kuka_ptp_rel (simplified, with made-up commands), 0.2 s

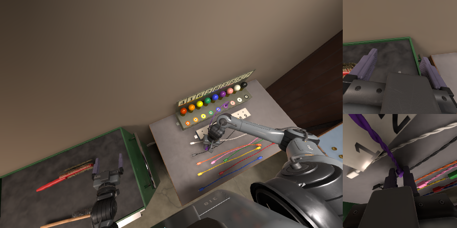R joints 0 53 -42 99 -71 -28 145, 194 -290 25, -27 19 -94, -58 -81 0, 18. L joints -50 6 6 137 -10 -20 -3, 351 247 265, 91 -12 -40, -21 -96 -18, 94. Torso joints 596. Base. Head -25 68. Camera 211 -24 904, 33 -15 -93, -42 -91 0

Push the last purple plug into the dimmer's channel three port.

R: PTP_REL {A1 -1.48, A2 1.93, A3 -0.14, A4 4.64, A5 2.00, A6 -3.34, A7 -0.46}
R: GRIP(0.0)
